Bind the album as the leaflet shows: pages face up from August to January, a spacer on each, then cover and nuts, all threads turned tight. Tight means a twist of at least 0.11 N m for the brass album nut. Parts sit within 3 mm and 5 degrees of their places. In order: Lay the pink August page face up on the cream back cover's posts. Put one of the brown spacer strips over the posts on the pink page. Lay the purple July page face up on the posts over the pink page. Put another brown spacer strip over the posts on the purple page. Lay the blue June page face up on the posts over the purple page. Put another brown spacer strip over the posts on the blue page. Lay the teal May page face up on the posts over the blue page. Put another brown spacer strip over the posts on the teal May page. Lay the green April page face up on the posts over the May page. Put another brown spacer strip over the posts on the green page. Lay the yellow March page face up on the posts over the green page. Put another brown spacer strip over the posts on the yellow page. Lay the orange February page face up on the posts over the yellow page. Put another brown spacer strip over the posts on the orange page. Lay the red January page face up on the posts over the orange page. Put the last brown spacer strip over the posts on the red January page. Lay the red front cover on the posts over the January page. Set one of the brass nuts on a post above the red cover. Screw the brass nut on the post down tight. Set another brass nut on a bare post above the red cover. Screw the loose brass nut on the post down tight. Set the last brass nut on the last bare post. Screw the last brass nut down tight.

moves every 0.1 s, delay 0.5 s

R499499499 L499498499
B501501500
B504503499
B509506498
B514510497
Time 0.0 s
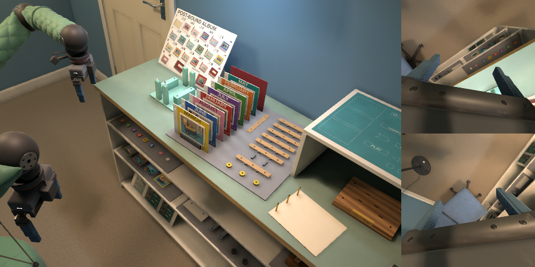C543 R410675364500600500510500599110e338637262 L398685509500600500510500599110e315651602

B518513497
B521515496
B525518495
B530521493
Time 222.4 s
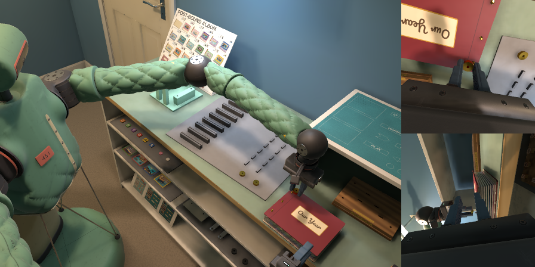C543 R580722369574499567507599493026e426672299 L581722420500600500433500574021e499664517

L499502502
L499502501
L499502501
L499502501
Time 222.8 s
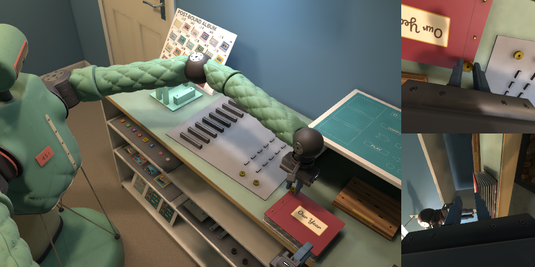C543 R580722369575499567507599493026e426672299 L580722422500600500433500574021e499663521

hold
hold
L499499501499508500500
L499499501499518500500
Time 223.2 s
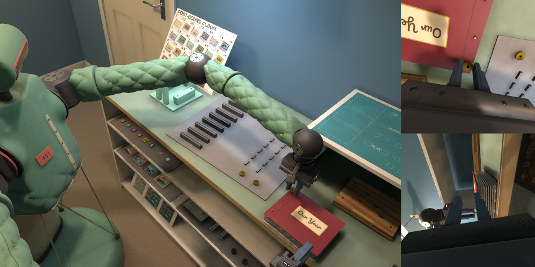C543 R580722369574499567507599493026e426672299 L580724422500600500433500574021e499664521

L499499501500534500500
L499499501500548499500
L499499501499555500500
L499499501499556500500
L499499501499556500500
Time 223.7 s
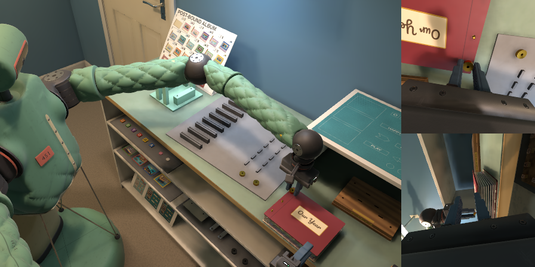C543 R580722369574499567507599493026e426672299 L580724422500600500438500579021e499664521

L499499501500553500510e501508489
L499499501500535500509
L499499501499513500500
hold
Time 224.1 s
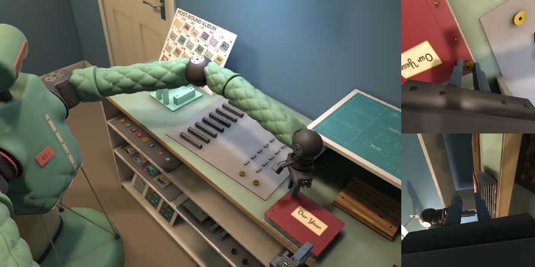C543 R580722369574499567507599493026e426672299 L580724422500600500502500600021e500667522

L499498501500496500500
L499498501500478500500
L499498501500458500500
L499498501500448500500
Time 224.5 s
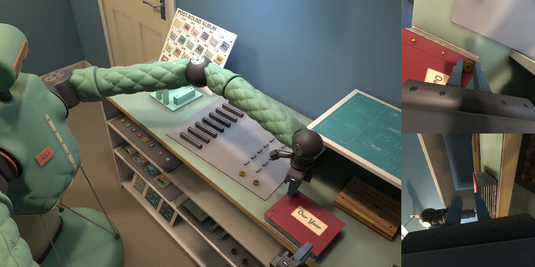C543 R580722369574499567507599493026e426672299 L580724422500600500559500581031e500667522

L499498501500446500500
L499499501500445500500
L499499501500446499500e500501489
L499498501500447499500
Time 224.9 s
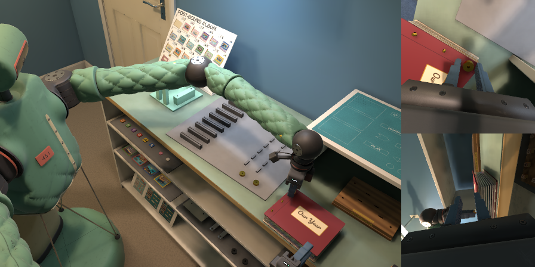C543 R580722369575499567507599493026e426672299 L580724422500600500541500591030e500668522

L499497501500447500500
L499499501499446500500
L499499501500445500500e500501487
L499499501500445500500
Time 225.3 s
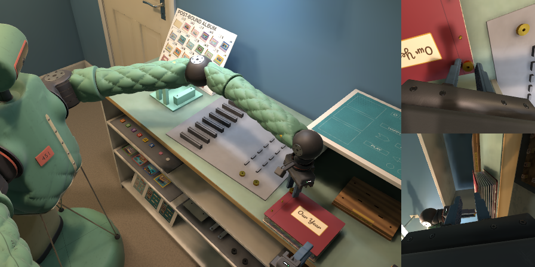C543 R580722369575499567507599493026e426672299 L580725422500600500464500593030e500666522

L499498500500445500500
L499498501500447499500
L499499502500446499500
L499499502500445500500e500499486
